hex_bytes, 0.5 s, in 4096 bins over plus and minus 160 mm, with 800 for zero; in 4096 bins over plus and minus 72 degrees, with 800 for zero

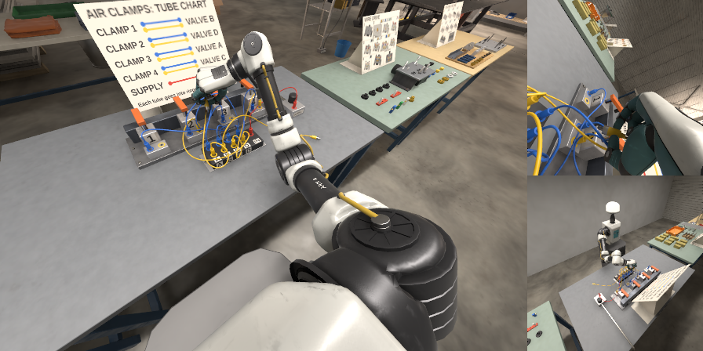R -171 343 517, -48 86 20, -79 -32 -52, 2, tips 18 34 106, 18 57 108, 7 46 62, -10 44 55, -22 42 51. Base. Camera 503, 5 82 58, 100 -6 0

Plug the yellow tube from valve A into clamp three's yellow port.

77F3FB8F07386685B0FFF800800800800800800800800800800800800800800800800800800
